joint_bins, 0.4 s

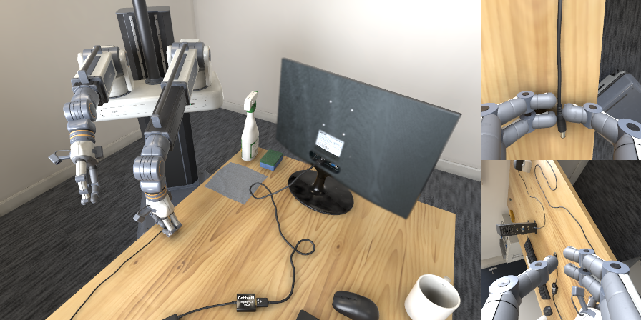R joints -1 88 19 3 -36 172, 682 -147 190, 79 5 -61, -61 -10 -79, 6, tips 0 -12 145, 12 11 147, -12 11 147. L joints -14 80 222 0 -80 54, 662 18 -3, -1 0 -100, -76 -65 0, 6, tips 0 10 126, 12 -13 128, -12 -12 128. Torso joints 596. Camera 1268 141 680, -79 16 -59, 20 98 -1

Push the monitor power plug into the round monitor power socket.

128 128 128 128 128 128 13 128 128 128 128 128 128 128 128 128 128 128 128 128 128 128 41 128 129 129 128 127 129 128 127 128 128
